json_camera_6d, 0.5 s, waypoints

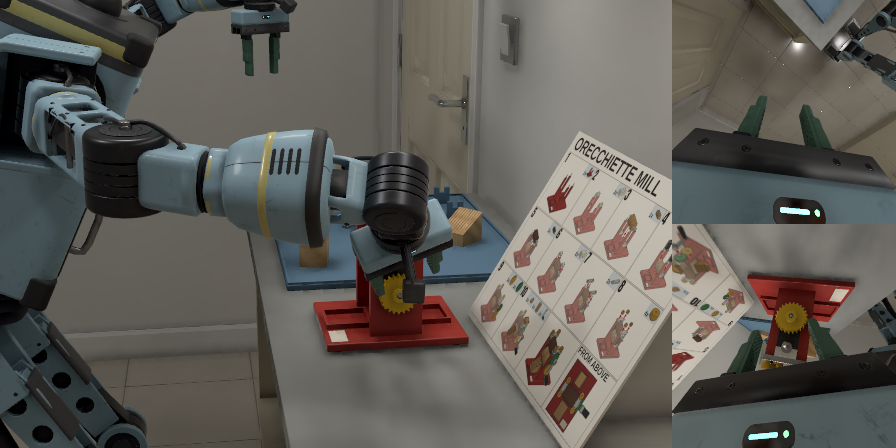R 88 63 1288, 11 46 88, -92 38 -8, 64. L -153 -320 2108, 1 96 29, -83 17 -53, 47. Base. Camera 543, -1 -96 -28
{"right": {"position": [0.088, 0.063, 1.288], "rotation": [0.369, 0.804, -0.466, -0.923, 0.375, -0.083], "gripper": 0.064}, "left": {"position": [-0.153, -0.320, 2.108], "rotation": [0.553, 0.236, -0.799, -0.833, 0.166, -0.528], "gripper": 0.047}, "base": [0.000, 0.000, 0.000]}

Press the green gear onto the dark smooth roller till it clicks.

{"right": {"position": [0.083, -0.062, 1.325], "rotation": [0.695, 0.534, -0.481, -0.689, 0.685, -0.235], "gripper": 0.064}, "left": {"position": [-0.154, -0.320, 2.109], "rotation": [0.553, 0.235, -0.799, -0.833, 0.166, -0.528], "gripper": 0.047}, "base": [0.000, 0.000, 0.000]}
